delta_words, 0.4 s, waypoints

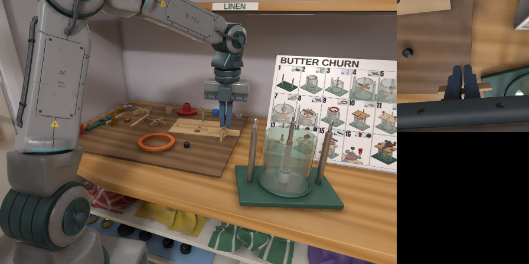R 75 286 681, 1 100 0, 97 -1 -23, 4. Base. Camera 390, 0 42 91, 100 0 0

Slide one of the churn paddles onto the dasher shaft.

R right 91 up 91 near 70 ccw 7 close 4 B500500500
